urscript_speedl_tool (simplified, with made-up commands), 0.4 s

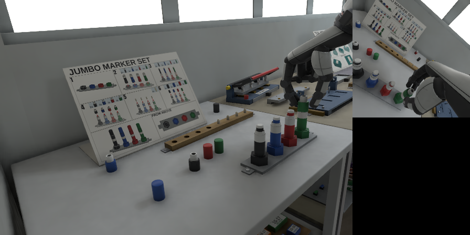R 337 199 643, 2 100 0, -58 1 81, 29, tips 22 41 177, 34 92 178, 9 92 178, -14 57 94, -30 56 85. Base. Camera 1167, -3 32 95, 100 10 0

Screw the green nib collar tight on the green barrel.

speedl(in_tool([-0.001, 0.001, -0.002, -0.01, 0.00, -0.95]), a=5)
rq_move(200)
set_thumb([0.000, 0.000, 0.000])
set_index([0.000, 0.000, 0.000])
set_middle([0.000, 0.000, 0.000])
set_ring([0.000, 0.000, 0.000])
set_little([0.000, 0.000, 0.000])
set_base([0.000, 0.000, 0.000])
